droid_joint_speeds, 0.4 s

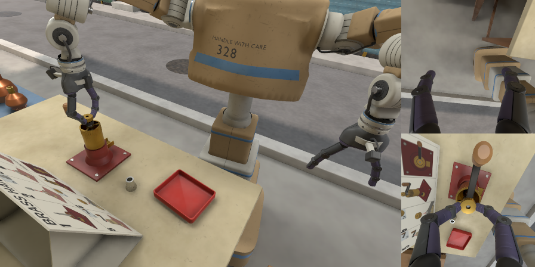R joints 125 42 -134 92 -69 24 -48, 421 -389 978, 0 1 -100, -100 -4 0, 22, tips 0 -19 144, 0 19 145. L joints -50 136 43 122 -62 14 -110, 338 330 955, 0 0 -100, 0 -100 0, 126, tips 0 75 146, 0 -74 147. Torso joints 509. Base. Camera 842 93 1368, -76 -23 -61, -33 94 6

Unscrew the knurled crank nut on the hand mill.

[-0.04, 0.00, 0.04, -0.03, -0.03, 0.01, -2.18, 0.94, 0.000, 0.000, 0.000, 0.000, 0.000, 0.000, -0.01, 0.01, 0.00, -0.01, 0.01, 0.00, -0.01, 0.00, 0.000, 0.000, 0.000, 0.000, 0.000, 0.000, 0.003, 0.000, 0.000, 0.000]
